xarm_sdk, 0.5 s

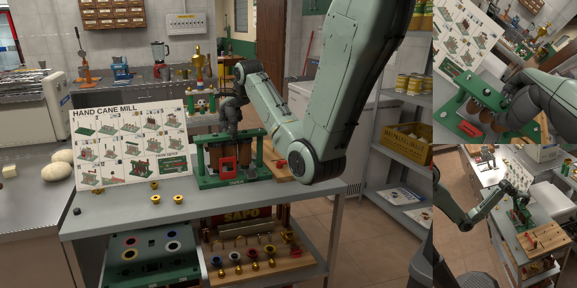R 590 -168 148, 2 1 -100, 91 -42 1, 40, tips 19 25 148, 30 85 150, 7 84 149, -14 52 67. Camera -122 492 515, 71 -59 -39, -66 -75 -5
arm.set_servo_cartesian([589.7, -167.7, 148.3, 179.4, -0.8, 65.1])
arm.set_gripper_position(296)
arm.move_thumb(19.4, 25.0, 148.4)
arm.move_index(30.3, 84.9, 149.7)
arm.move_middle(7.4, 83.5, 149.4)
arm.move_ring(-14.2, 51.7, 67.4)

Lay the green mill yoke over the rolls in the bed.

arm.set_servo_cartesian([589.1, -167.9, 143.4, 179.3, -0.8, 65.1])
arm.set_gripper_position(273)
arm.move_thumb(19.8, 24.5, 148.4)
arm.move_index(30.3, 85.0, 149.7)
arm.move_middle(7.4, 83.6, 149.4)
arm.move_ring(-14.2, 51.8, 67.4)
